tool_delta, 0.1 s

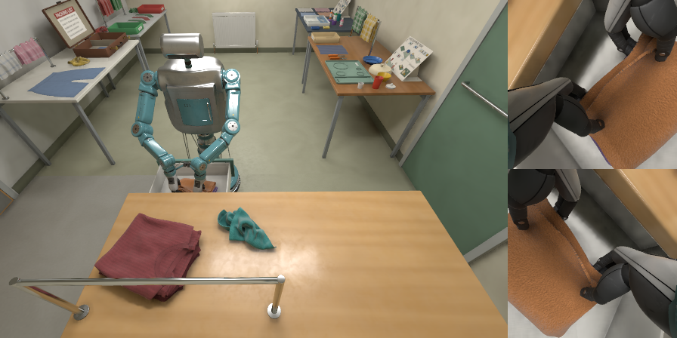R -465 1098 901, 1 90 43, -1 43 -90, 20, tips 15 30 125, 21 65 126, 5 65 125. L -319 1098 878, 12 90 42, 26 -43 86, 22, tips 15 -28 124, 21 -66 125, 5 -65 125. Base. Camera 1793, 0 72 70, 100 1 0

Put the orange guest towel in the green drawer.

R499501499500499501506t499495500i500503500m500504500 L499498498500499499507t500505500i500496500m500496500
